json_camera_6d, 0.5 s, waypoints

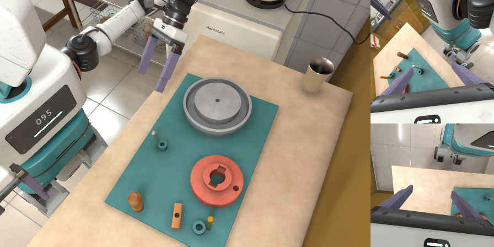R -347 203 600, 0 54 84, 55 -70 45, 128. L -105 -136 878, -41 85 32, -47 -50 72, 128. Camera 1837, 0 -54 -84
{"right": {"position": [-0.347, 0.203, 0.600], "rotation": [-0.835, -0.462, 0.299, 0.550, -0.702, 0.453], "gripper": 0.128}, "left": {"position": [-0.105, -0.136, 0.878], "rotation": [-0.780, -0.144, -0.610, -0.475, -0.499, 0.725], "gripper": 0.128}}

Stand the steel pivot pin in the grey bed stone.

{"right": {"position": [-0.347, 0.203, 0.600], "rotation": [-0.835, -0.462, 0.299, 0.550, -0.702, 0.453], "gripper": 0.128}, "left": {"position": [-0.110, -0.031, 0.828], "rotation": [-0.552, 0.305, -0.776, -0.771, -0.541, 0.335], "gripper": 0.128}}
